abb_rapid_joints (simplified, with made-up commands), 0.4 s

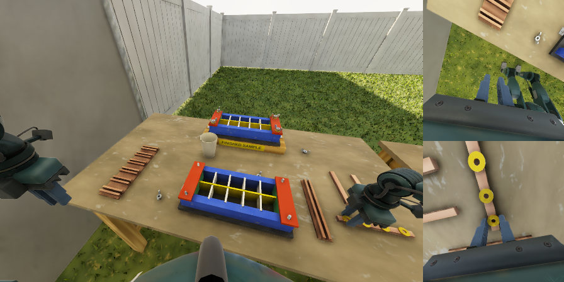R joints 95 90 -121 106 -97 65 -59, 336 -475 25, 1 1 -100, -97 25 -1, 25. L joints 115 92 -103 131 -83 100 39, 297 369 214, 0 0 -100, -1 -100 0, 17. Torso joints 457. Base. Head 0 38. Camera 116 0 534, 79 0 -62, 0 -100 0
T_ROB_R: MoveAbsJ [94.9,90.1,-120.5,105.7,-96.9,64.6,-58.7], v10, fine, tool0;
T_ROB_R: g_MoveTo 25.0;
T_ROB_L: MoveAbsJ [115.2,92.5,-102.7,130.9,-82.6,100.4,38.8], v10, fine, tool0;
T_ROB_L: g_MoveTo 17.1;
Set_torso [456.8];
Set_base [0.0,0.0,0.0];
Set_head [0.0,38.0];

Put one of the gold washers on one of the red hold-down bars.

T_ROB_R: MoveAbsJ [96.6,90.6,-117.7,107.9,-96.4,69.1,-57.4], v80, fine, tool0;
T_ROB_R: g_MoveTo 0.0;
T_ROB_L: MoveAbsJ [115.2,92.5,-102.7,130.9,-82.6,100.4,38.7], v10, fine, tool0;
Set_base [0.0,-0.1,0.0];
